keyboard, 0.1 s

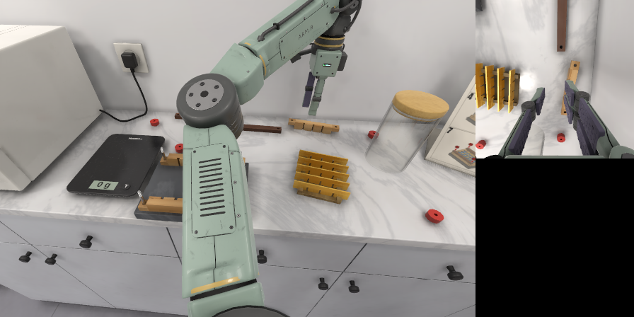R 204 305 546, -1 100 -1, 13 1 99, 33. Base. Head 9 43. Camera 412, 0 68 73, 100 0 0

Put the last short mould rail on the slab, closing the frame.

> d10 f13 w11 e2
